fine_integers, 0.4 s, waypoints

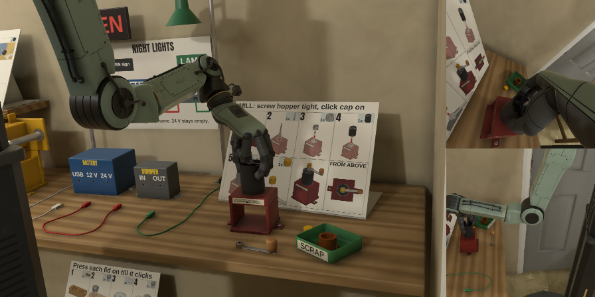R 515 -68 151, 0 0 -100, -15 -99 0, 52, tips 20 20 149, 31 91 150, 8 90 150, -13 52 68. Camera -367 -731 494, 74 63 -25, 63 -77 -8
51463,-6759,15078,31306,-2322,-43,5163,1969,1964,14883,3054,9078,15008,785,8997,15035,-1348,5221,6758

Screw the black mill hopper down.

51587,-6730,15060,31308,-2300,-62,6239,1937,1410,14884,3059,9708,15022,774,9680,15043,-1347,5125,7010
